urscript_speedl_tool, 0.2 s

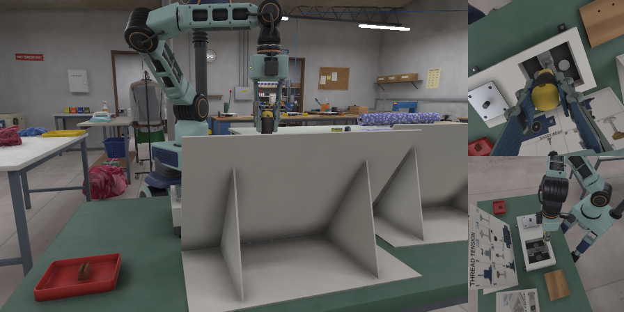R 92 70 796, 0 100 0, 100 0 8, 30. Base. Camera 318, 0 20 98, 100 0 0

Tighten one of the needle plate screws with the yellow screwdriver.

speedl(in_tool([-0.001, 0.002, 0.001, 0.01, 0.00, -0.02]), a=5)
rq_move(253)
set_base([0.000, 0.000, 0.00])
